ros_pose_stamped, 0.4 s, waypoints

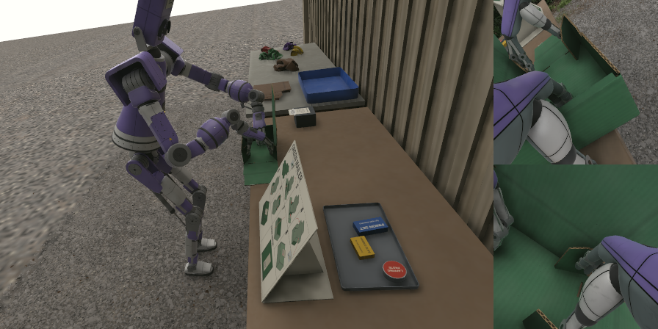R 473 -93 829, 0 0 -100, 100 2 0, 94, tips 13 -7 124, 21 101 126, 3 103 125, -12 104 122. L 471 93 798, 2 2 -100, -3 100 2, 76, tips 15 -1 124, 21 -93 125, 4 -92 125, -13 -93 121. Base. Camera 542 -1317 1532, -9 84 -53, 99 3 -13
right_pose: {position: {x: 0.4729, y: -0.0932, z: 0.8286}, orientation: {x: -0.699, y: -0.715, z: -0.001, w: 0.001}}
right_gripper: {position: 0.0942}
right_thumb: {thumb_x: 0.0128, thumb_y: -0.0071, thumb_z: 0.1243}
right_index: {index_x: 0.0207, index_y: 0.1014, index_z: 0.1256}
right_middle: {middle_x: 0.0034, middle_y: 0.1027, middle_z: 0.1254}
right_ring: {ring_x: -0.0125, ring_y: 0.1042, ring_z: 0.1216}
left_pose: {position: {x: 0.4705, y: 0.0932, z: 0.7984}, orientation: {x: -0.015, y: 1.000, z: 0.012, w: 0.008}}
left_gripper: {position: 0.0763}
left_thumb: {thumb_x: 0.0150, thumb_y: -0.0011, thumb_z: 0.1243}
left_index: {index_x: 0.0211, index_y: -0.0925, index_z: 0.1253}
left_middle: {middle_x: 0.0040, middle_y: -0.0922, middle_z: 0.1253}
left_ring: {ring_x: -0.0128, ring_y: -0.0928, ring_z: 0.1213}
base: {forward: 0.0000, left: 0.0000, turn_left: 0.000}

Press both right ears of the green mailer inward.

right_pose: {position: {x: 0.4707, y: -0.0591, z: 0.8285}, orientation: {x: -0.698, y: -0.716, z: 0.000, w: 0.001}}
right_gripper: {position: 0.0960}
right_thumb: {thumb_x: 0.0184, thumb_y: -0.0144, thumb_z: 0.1221}
right_index: {index_x: 0.0211, index_y: 0.1062, index_z: 0.1242}
right_middle: {middle_x: 0.0045, middle_y: 0.1077, middle_z: 0.1254}
right_ring: {ring_x: -0.0125, ring_y: 0.1072, ring_z: 0.1216}
left_pose: {position: {x: 0.4662, y: 0.0942, z: 0.7892}, orientation: {x: -0.008, y: 1.000, z: 0.027, w: -0.002}}
left_gripper: {position: 0.0791}
left_thumb: {thumb_x: 0.0150, thumb_y: -0.0012, thumb_z: 0.1243}
left_index: {index_x: 0.0206, index_y: -0.0921, index_z: 0.1253}
left_middle: {middle_x: 0.0057, middle_y: -0.0984, middle_z: 0.1270}
left_ring: {ring_x: -0.0127, ring_y: -0.0930, ring_z: 0.1213}
base: {forward: -0.0004, left: 0.0005, turn_left: 0.000}
